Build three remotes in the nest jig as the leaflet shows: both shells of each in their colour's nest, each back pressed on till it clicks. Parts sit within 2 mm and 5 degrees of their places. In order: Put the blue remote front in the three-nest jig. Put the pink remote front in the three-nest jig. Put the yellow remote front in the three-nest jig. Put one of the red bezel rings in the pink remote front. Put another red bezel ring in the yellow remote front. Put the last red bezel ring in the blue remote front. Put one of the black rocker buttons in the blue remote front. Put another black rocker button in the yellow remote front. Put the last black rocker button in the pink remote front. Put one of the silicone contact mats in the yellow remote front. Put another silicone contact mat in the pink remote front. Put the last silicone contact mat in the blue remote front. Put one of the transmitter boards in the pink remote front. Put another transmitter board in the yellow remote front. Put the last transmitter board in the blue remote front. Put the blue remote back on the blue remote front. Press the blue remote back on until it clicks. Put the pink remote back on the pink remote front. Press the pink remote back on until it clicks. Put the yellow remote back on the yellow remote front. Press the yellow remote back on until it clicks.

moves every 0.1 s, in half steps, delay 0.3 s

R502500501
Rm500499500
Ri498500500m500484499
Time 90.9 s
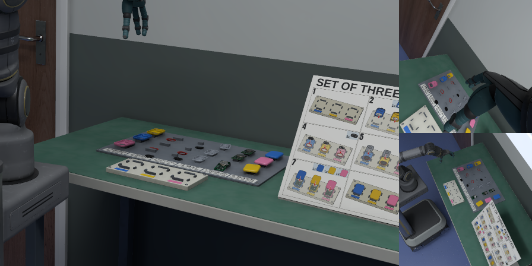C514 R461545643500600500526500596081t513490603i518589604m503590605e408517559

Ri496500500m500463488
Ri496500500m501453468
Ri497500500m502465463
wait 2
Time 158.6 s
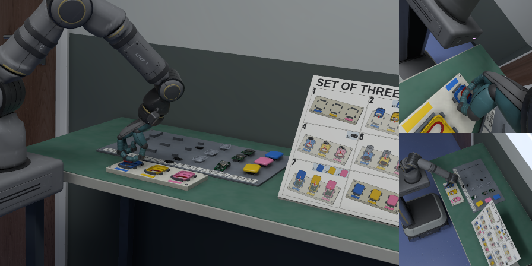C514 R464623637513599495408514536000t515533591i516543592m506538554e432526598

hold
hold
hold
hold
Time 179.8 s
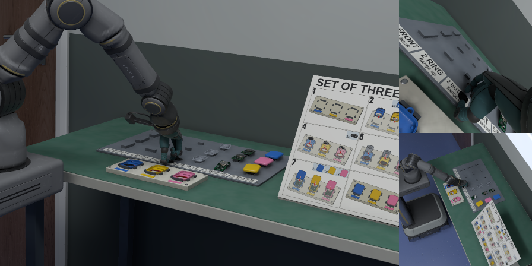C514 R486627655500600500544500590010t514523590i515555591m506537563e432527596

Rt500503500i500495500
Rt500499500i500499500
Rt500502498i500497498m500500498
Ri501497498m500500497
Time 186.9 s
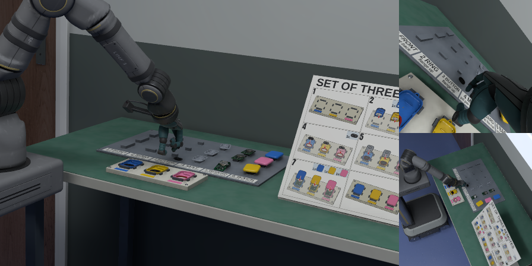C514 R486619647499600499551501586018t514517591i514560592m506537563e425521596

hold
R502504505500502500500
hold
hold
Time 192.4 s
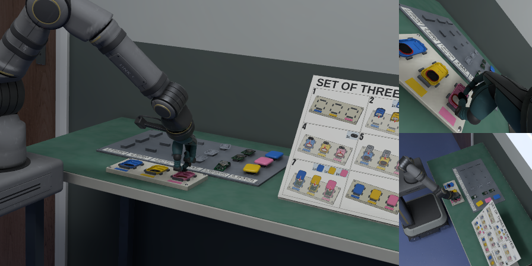C514 R495621621499600500547500588005t514525590i516550592m506537555e426526583

hold
R499506502499500497500
R499512504
R499516504
R499514504
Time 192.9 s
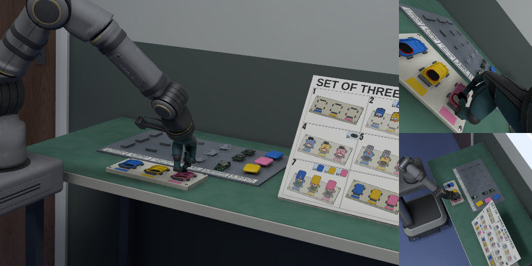C514 R495621620499600500547501588006t515526590i516550592m506538554e426526583

R499510502
hold
hold
hold
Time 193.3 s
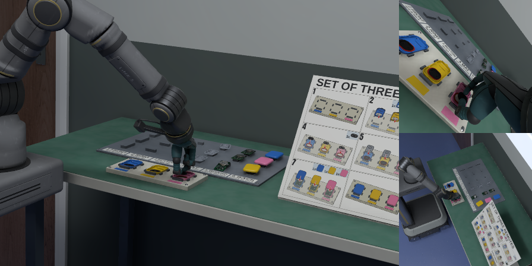C514 R495623621500600499547500588006t515526590i516550592m506538554e427526583

hold
Rt501502499i500498499
Rt500499500i500499500
Ri500501500
Rt500498500i500502500
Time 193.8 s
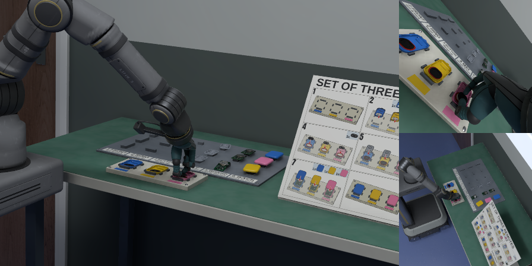C514 R495624621500600499547500588006t515526590i516550592m506538554e427527582

Rt500497500i500503500
Rt499495500i499507500m500500502
Rt499491500i499511499m500499504
Rt498488501i498515499m500500505
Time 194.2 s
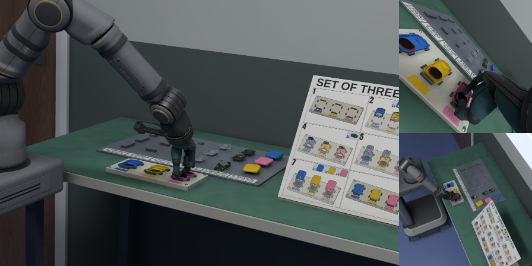C514 R495624621500600499547500588007t515524590i515550592m506538554e427527582

Rt499489501i498512499m500500505
Rt498494500m500500504
Rt499498500i499503500
hold
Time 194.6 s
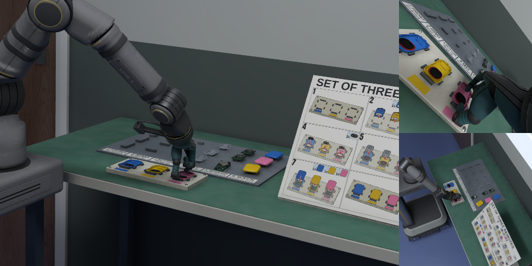C514 R495624621500600499547500588022t514515591i514562592m506537558e427527582

R501496503t501500500m500500501
R501488503
R501482503
R499482502
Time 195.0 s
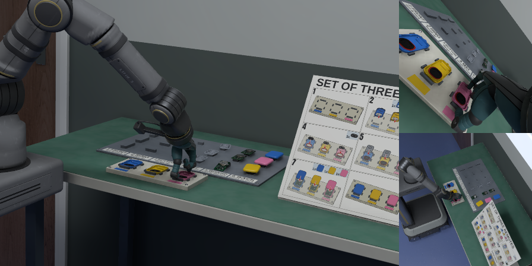C514 R495624621500600499547500588031t512509591i513569591m506537561e427527582

R500486500
hold
hold
hold
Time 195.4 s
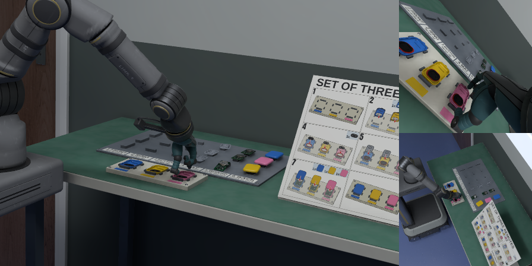C514 R495622621500600499547500588031t513509591i513569591m506537562e426526583

hold
R501496503500502500500t500504499i500495500
R502490505500504500500
R505486519500514500500t500504500
R510486534500526500500t500503500
R518490559500544500500t501507499i501494498m500500498
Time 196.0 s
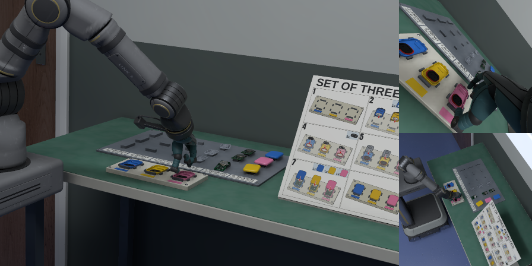C514 R495621621500600499547500588030t513510591i513568591m506537562e426525583

R526494577500560500500t501500500i500499500m499500500
R530500589500572500500t500503499i500496499m500500499
R529502591500574500500t500498501i500503501m500500501
R529500586498570499500
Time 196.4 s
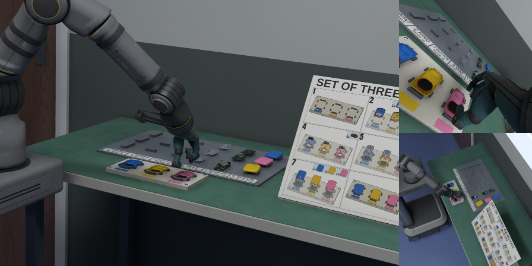C514 R496619624500600499555500584024t513514590i513564591m506537562e425523587

R527496579499564497500
R525494574499558497500e476506639
R526494572500558496500t500499500e470520643
R527494573499560497500e464534649
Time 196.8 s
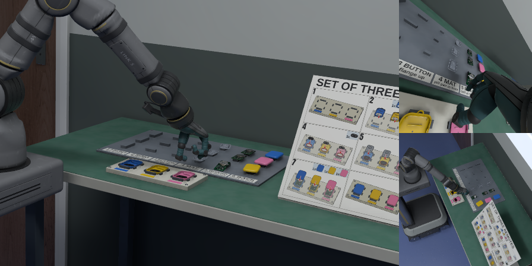C514 R500620638498600499584502554021t514516591i514563591m505537562e425521603

R528494577497564497500
R531492585497568497500
R535492593496574494500
R534494599498576495500
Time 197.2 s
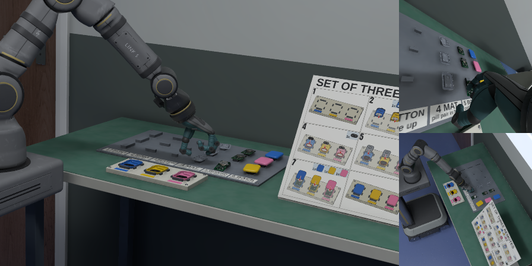C514 R504620650498600500597502524023t514515591i514564591m505537562e422523625

R531500598498574495500
R523510584497562497500
R515518562497548497500
R507518537
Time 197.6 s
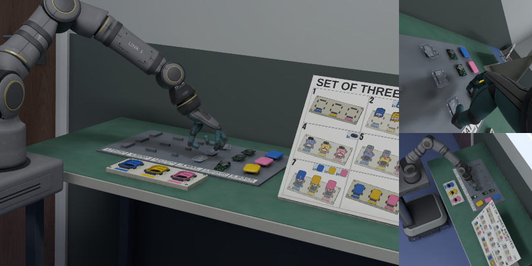C514 R509620662498600500600503490023t514515591i514564591m505537562e416537649

R504514519
R502508507500506500500
R502504501
hold
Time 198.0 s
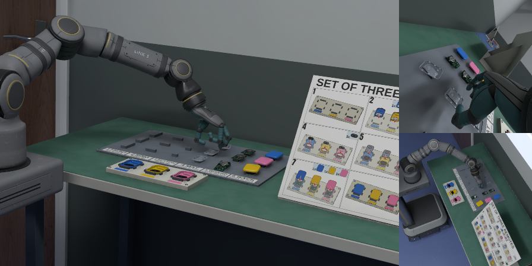C514 R512621674499600500591501458023t514515591i514564591m505537562e417553659

hold
R500500500
hold
R499502502
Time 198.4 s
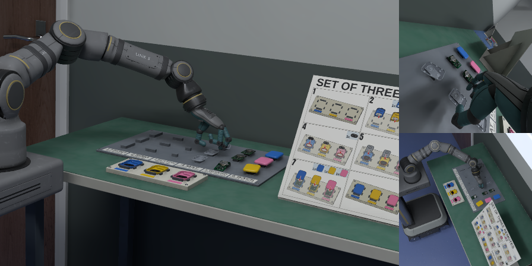C514 R513622676499600500589500455023t514515591i514564591m505537562e417555659

R500510504503498499500
R500516506
R500518504503498499500
R499514502
R500510500
hold
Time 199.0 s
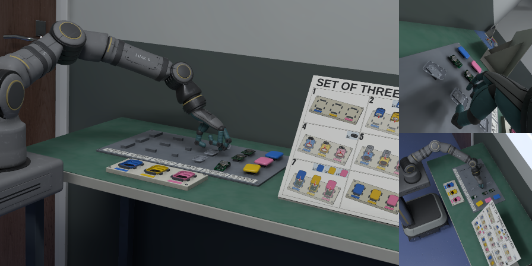C514 R513624676500600500589501455023t514515591i514564591m505537562e417555659

hold
hold
hold
Rt500504500i500496500
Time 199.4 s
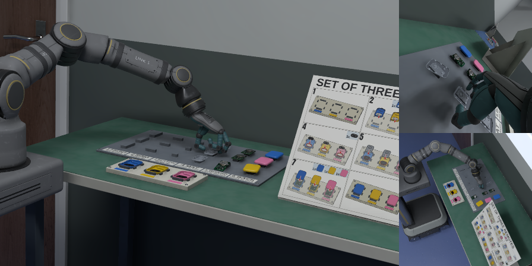C514 R513626677500600501590501456023t514515591i514564591m505537562e417556660

R500498500t500505500i500495500
Ri500495500
Ri500495500
R501498498t501502500i501495500
Rt501502500i501495500
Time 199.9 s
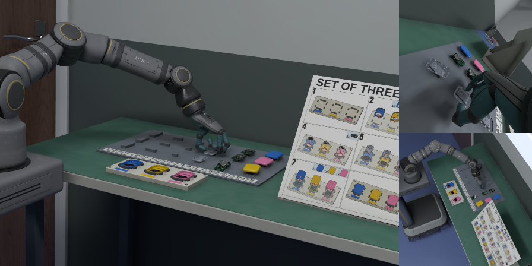C514 R513626677500600501590501456019t514517591i514561591m505537562e417556660

Rt500499500i500499500
Rt499501499i500498499m500500499
Rt499503498i500497498m500500497
Rt500504498i501496498
Rt501504499m500500497
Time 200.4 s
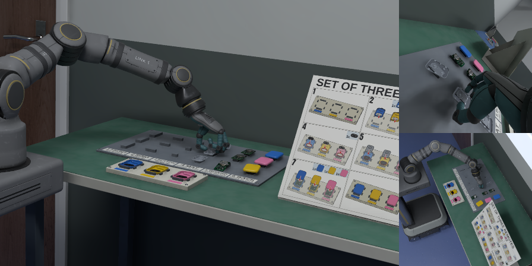C514 R513626677500600501590500456015t514519591i515556592m505537562e417556659

R500498500m500500497
R500496500t500503499
R502494501m500500497
R502492501
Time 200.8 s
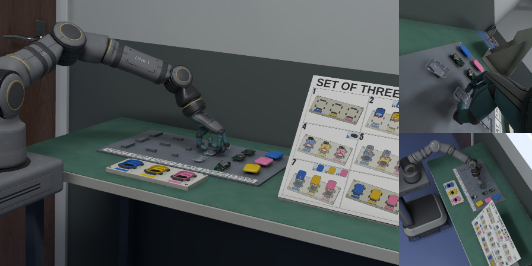C514 R513626677500600501590501456014t514520591i515557592m505537559e417556659

R502490501
R500490500
hold
hold
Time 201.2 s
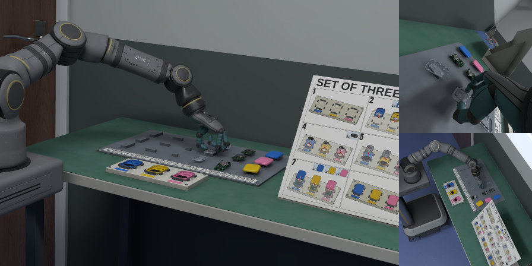C514 R513625677500600501590501455014t514520591i515556591m505537556e417556659

hold
hold
R501494498
R501486498t500503499i500497500m500500499
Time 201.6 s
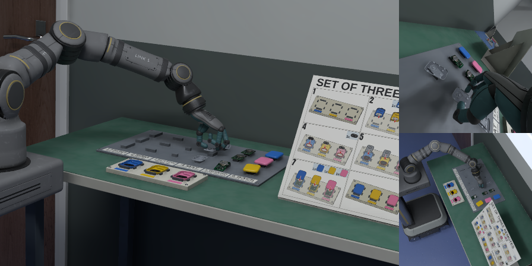C514 R513624677500600501590501456014t514520591i515556591m505537555e417555659

R499478497
R495474492t501503501i500498502m500500508
R480476473t500503501i500497501
R465482452t500503501i500496501
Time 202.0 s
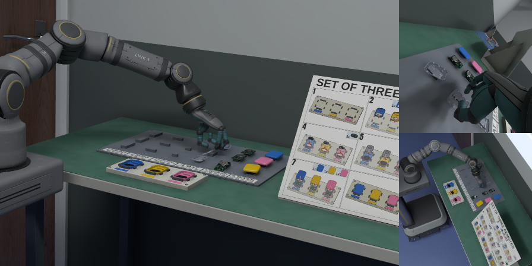C514 R513623677500600501590501456009t514523590i515552590m505537555e417555659

R466490455t500504500i500495500m500500502
Rt500504500i501495500
Rt500504500i501495500
Rt500504500
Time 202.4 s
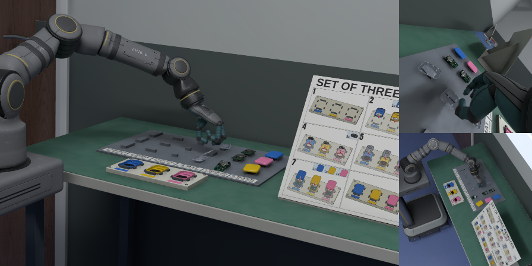C514 R511620674500600501590500456004t515526591i515549591m505537562e414550658

Rt500504500
Rt500504500
R500498500t500498500i499506500
R500492500t500491500i498512500
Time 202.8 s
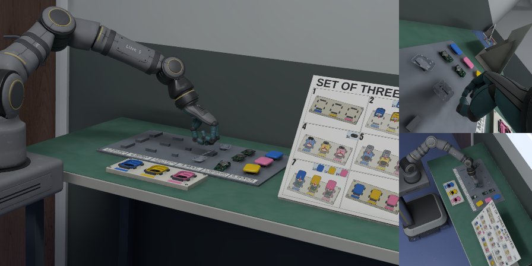C514 R508619670500600501590500456000t515531591i516543592m505536562e411547658

R502486501499496497500t500486500i498516499
R501478503498484495500t499484500i498517499
R502476507495470492500t498485501i498516500
R502480511490452487500
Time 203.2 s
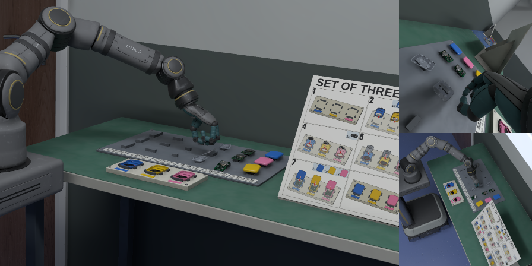C514 R508619670500600501590501456000t515532591i516546592m505536562e411547658

R501488513485438483500t498493500
R502494516481428482500
R502498516477424482500t500498499
R502500518474424484500
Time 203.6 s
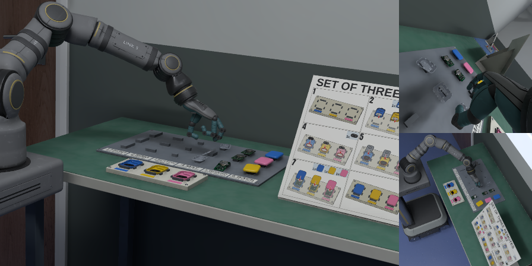C514 R508615670504600499595496468027t513512592i513568592m505536562e409544657

R502500518472424485500
R502502518471424487500
R504504519468424488500
R504510519467426491500
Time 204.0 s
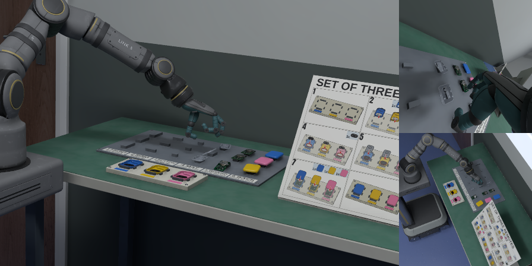C514 R509615673516598491598485509031t512509591i513570592m505536562e408538653

R504514519464426493500
R502520518462428494500
R502524518464432494500
R502526516467442496500
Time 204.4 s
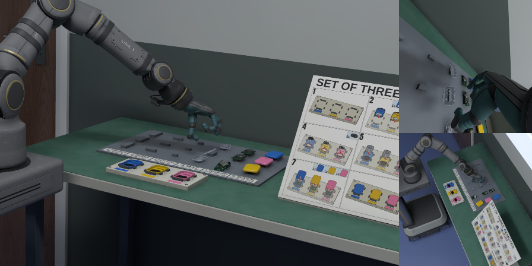C514 R509615675527595483587483546031t513509591i513570592m505536562e413532646

R502524511475456497500
R502520507484474498500
R500516504492486499500
R499510502
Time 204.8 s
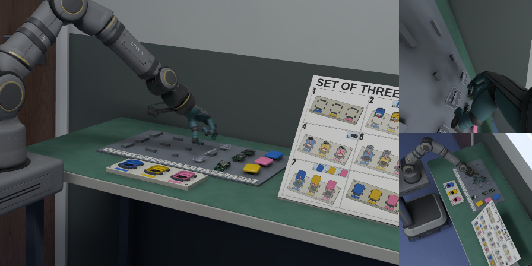C514 R510619678539589476559496580031t513509591i513570592m505536562e422531638

hold
hold
hold
R504510495502498501500
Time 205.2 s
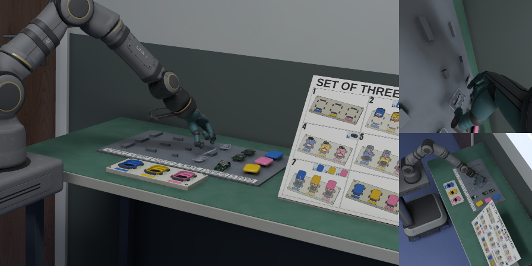C514 R510622679543587474549501587031t513509591i513570592m505536562e425532637

R507518492504498500500
R510522491504498500500
R509520493
hold
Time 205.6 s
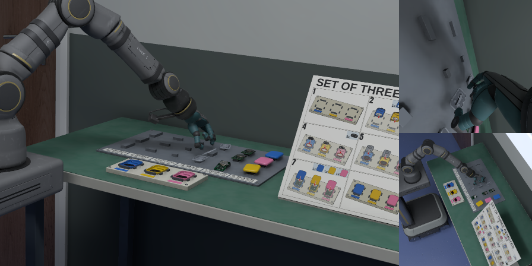C514 R510623678543587475548501587031t513509591i513570592m505536562e425532636

hold
R503502499
hold
hold
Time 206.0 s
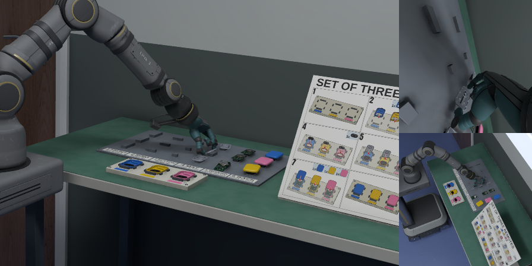C514 R512626678544587477548499588031t513509591i513570592m505536562e428534636

hold
Rt500503500i500498500
R499500502t501505500i501495500
hold
Rt501504500i501495500
Rt500500499i500499499
Rt500503499i500497499m500500498
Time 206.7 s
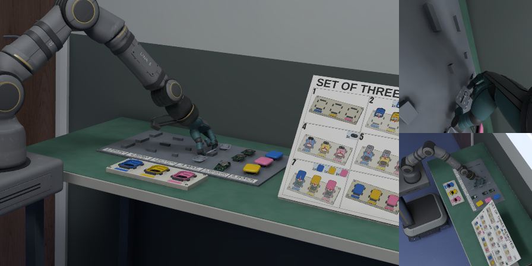C514 R512626677544587477548499588030t513510591i513569592m505536562e428534636

Ri500496498m500500497
Rt500504499i500496499
Rm500500497
R502498501m500500497
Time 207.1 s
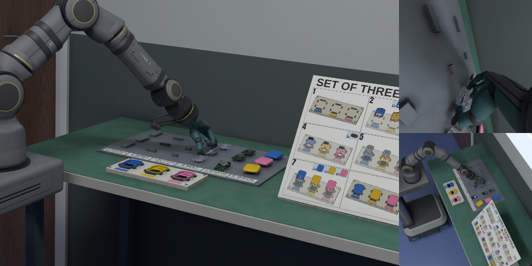C514 R512626678544587477548499588026t513513591i513565591m505536562e428534636

R502496501
R502494501m500500497
R500492500
R500490500
